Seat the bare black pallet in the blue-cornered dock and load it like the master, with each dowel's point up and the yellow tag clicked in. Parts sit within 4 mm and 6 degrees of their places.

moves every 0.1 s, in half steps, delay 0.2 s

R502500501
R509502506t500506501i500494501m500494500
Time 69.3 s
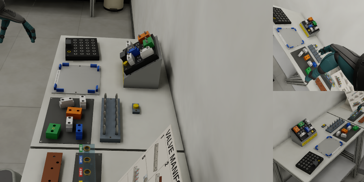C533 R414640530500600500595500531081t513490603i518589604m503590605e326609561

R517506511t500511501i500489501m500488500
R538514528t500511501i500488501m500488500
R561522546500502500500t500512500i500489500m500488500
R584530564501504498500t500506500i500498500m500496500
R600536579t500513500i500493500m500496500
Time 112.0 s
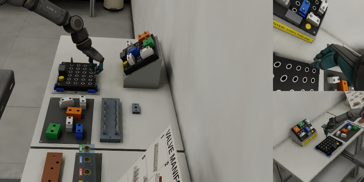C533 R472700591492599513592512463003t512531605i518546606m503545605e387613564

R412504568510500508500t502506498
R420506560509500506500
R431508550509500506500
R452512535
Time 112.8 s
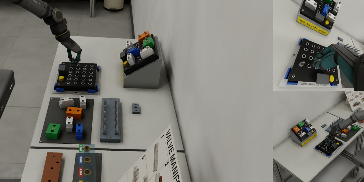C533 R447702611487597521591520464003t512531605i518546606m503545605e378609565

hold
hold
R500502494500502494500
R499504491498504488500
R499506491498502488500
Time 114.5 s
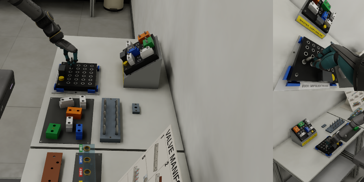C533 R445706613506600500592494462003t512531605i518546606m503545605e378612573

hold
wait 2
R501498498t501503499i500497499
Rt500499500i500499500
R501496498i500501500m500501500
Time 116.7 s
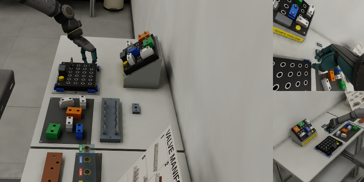C533 R469690584503600500585497447016t513525605i518554606m503553605e380610564

R565500364501520503500
R556512372499518502500
R547526387499514502500
R534550415499510502500
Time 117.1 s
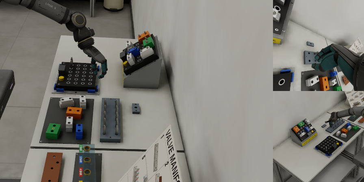C533 R480690564501600500579499439016t513525605i518554606m503553605e387612561

R524568441500508500500
R513580467
R507580483
R501570492
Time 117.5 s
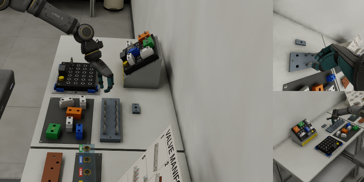C533 R487696549499600500575500433016t513525605i518554606m503553605e394616560

R501556498
R499536497
hold
hold
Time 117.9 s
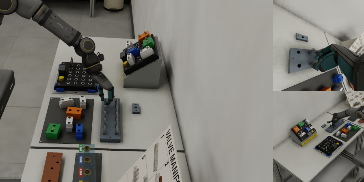C533 R487708547500600500574500432016t513525605i518554606m503553605e399620561

R500500500
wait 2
Rt500506500i500494500m500496501
hold
Ri500494500m500495500
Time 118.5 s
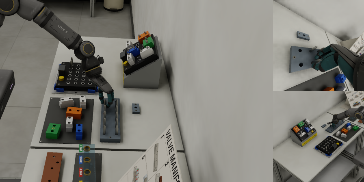C533 R487710547500600500574500432016t513525605i518554606m503553605e400620562

Rt500506500i500493500m500494500
Rt500501500i500498500m500494500
Rm500494500
Rt500505498i499494498m500499499
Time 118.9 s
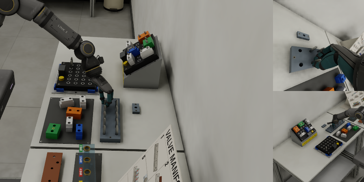C533 R487710547500600500574500432006t513530605i518549606m503548605e400620562

Rt501509498i499492498
R500492500t501507498i499494498
R500480500
R494466504
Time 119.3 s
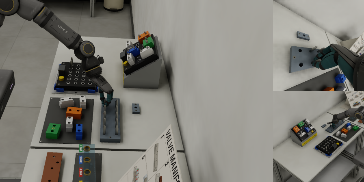C533 R487710547500600500574500432003t512531605i518547606m503545605e400620562

R482456512502500501500
R458454529506500502500
R432460550509500504500
R409470571514500503500
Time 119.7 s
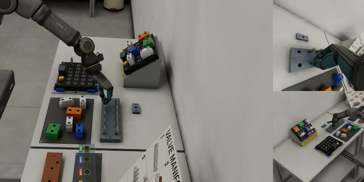C533 R487706547500600500574500432003t512531605i518547606m503545605e398619561

R398480588516500504500
R394488598517500505500t501507498i500493498
R398494604517500505500m501499500
R407498609517500507500
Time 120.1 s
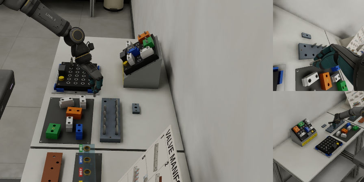C533 R475700557499600506574505433003t512531605i518547606m503545605e387612561

R417500611517500507500t502507498
R428502611517500507500
R436502606516500504500
R446504597514500503500
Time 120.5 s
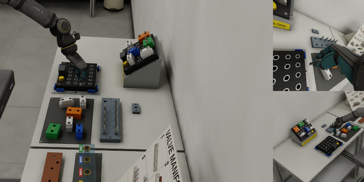C533 R459700574497599515574513434003t512531605i519547606m504546605e377608560

R454506587512500503500t502506498i499495498
R467512566509500504500
R480518544t503506498
R489518522
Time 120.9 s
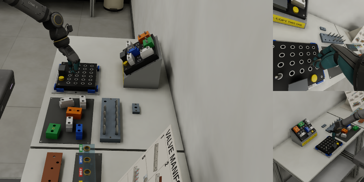C533 R450700590495597523573519435003t512531605i519547606m504546605e374608561

hold
hold
hold
hold
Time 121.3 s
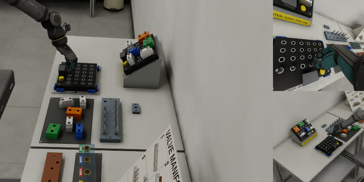C533 R447703596494597525573521435003t513531605i519547606m504545605e375608562

R500502496496500500500
R499504493489500500500
R499506491
R500506494490500498500
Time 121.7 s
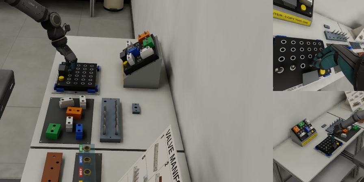C533 R447703596494597524573521435003t513531605i519547606m504545605e375608563

R500504500486500497500
R500502506476500495500
R499502514464500492500
R497504518458500492500
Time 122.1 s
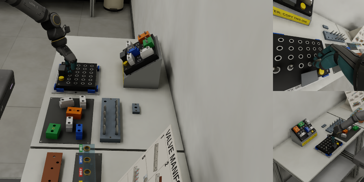C533 R446704595495598517573515434003t513531605i519547606m504545605e376609564

R498506516466500493500
R498510510478500496500
R499512504
R500512500
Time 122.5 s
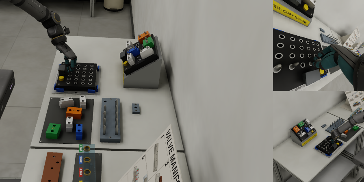C533 R446705597499600498574499432003t513531605i519547606m504545605e379611570

R500510500498500499500
hold
hold
hold
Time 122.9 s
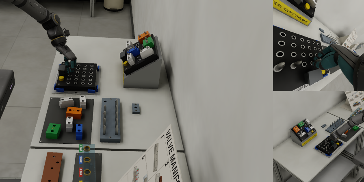C533 R446707598500600495574497432003t513531605i519547606m504545605e380612573

Rt501504499i499495499
R501498498t500501500i500498500
R501496498t500499500i500501500m500501500
R501492498t500499500m500502500
R501482498t500498499i500502499m500503500
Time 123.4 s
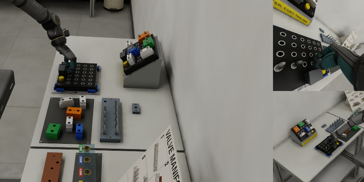C533 R446707598500600494574496432003t513531605i519548607m504545605e380613573

R501470498t500498500i500503500m500503500
R503444497t500495500i500507500m500506500
R511422494500498500500i499505500m500506500
R530416484500494500500t500497500i499503499
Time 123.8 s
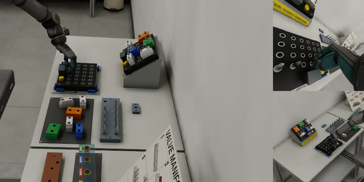C533 R446705598500600494574496432008t513529604i519549606m504548605e379612572

R553426474502492501500i499500499
R584450458502488501500
R608472446502486501500
R620490432502482501500
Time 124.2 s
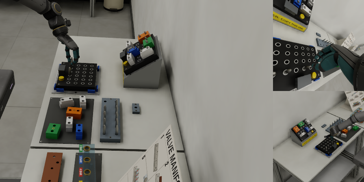C533 R449693596500600495575497434017t513525605i518554605m504554605e377610567

R624496422503480499500
R619500412504480500500
R614500404504480500500
R605500393503480499500
